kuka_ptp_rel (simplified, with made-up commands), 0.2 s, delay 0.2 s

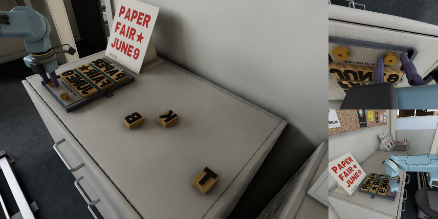R joints -86 77 -79 95 50 93 125, 444 398 33, 0 -1 -100, -36 93 -1, 35. Torso joints 410. Base. Camera 305 -266 434, 53 52 -67, 71 -70 2

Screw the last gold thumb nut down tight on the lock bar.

PTP_REL {A1 0.13, A2 -4.21, A3 0.28, A4 1.87, A5 -3.30, A6 -1.25, A7 -6.47}
GRIP(71.7)
